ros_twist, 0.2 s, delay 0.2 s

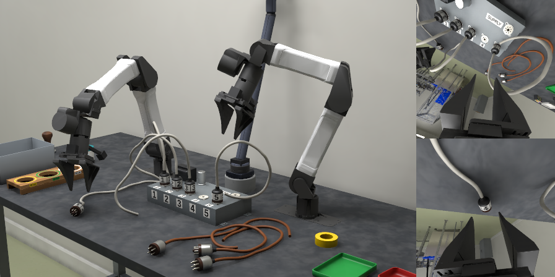R 463 -231 76, 39 20 -90, -46 89 0, 53. L 188 119 243, 52 -15 -84, -14 96 -25, 39. Camera 1539 1267 692, -71 -65 -25, -67 74 -2

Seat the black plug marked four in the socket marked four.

right_twist: {linear: {x: 0.000, y: 0.000, z: 0.000}, angular: {x: -0.02, y: -0.01, z: 0.02}}
right_gripper: {position: 0.053}
left_twist: {linear: {x: 0.000, y: 0.000, z: 0.000}, angular: {x: 0.00, y: 0.00, z: 0.00}}
left_gripper: {position: 0.039}
